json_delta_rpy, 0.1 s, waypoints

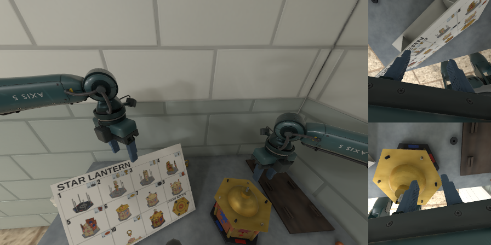R 379 -300 224, 0 1 -100, 9 -100 -1, 42. L 414 157 334, 0 1 -100, -52 -85 -1, 68. Base. Camera 119 -6 619, 85 -6 -53, -7 -100 0

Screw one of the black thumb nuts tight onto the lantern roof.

{"right": {"position": {"x": 7.8, "y": -15.9, "z": -17.1}, "rotation": {"roll": -0.3, "pitch": -0.3, "yaw": 12.8}}, "left": {"position": {"x": 0.1, "y": 0.1, "z": 0.0}}, "base": {"forward": 0.2, "left": -0.3, "turn_left": 0.0}}
